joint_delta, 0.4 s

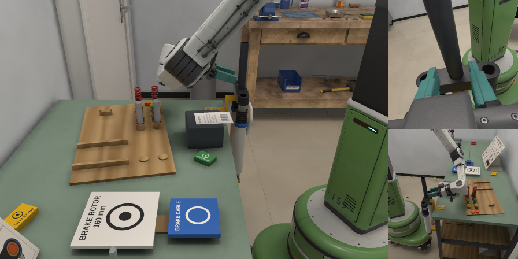R joints 30 40 92 65 -112 -92 112, 249 -377 138, -86 38 -33, 41 91 0, 45. Torso joints 596. Base. Camera 840 590 558, -36 -79 -49, -91 42 0

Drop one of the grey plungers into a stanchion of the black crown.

R399552508638514518351488 B500500500
